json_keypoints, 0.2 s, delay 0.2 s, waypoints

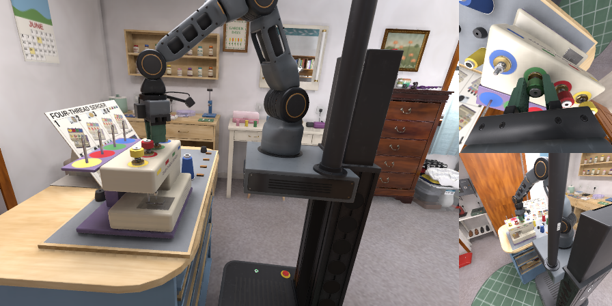R 436 164 234, -1 0 -100, -68 73 0, 27. Base. Camera 179 744 406, 8 -94 -33, -99 -10 5
{"arm": {"points": [436.5, 163.9, 354.1, 452.0, 146.3, 234.1, 419.8, 180.8, 234.1]}, "base": [0.0, 0.0, 0.000]}

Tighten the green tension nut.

{"arm": {"points": [436.9, 165.0, 354.5, 454.8, 142.9, 234.4, 418.1, 186.7, 234.5]}, "base": [0.2, 0.0, -0.001]}
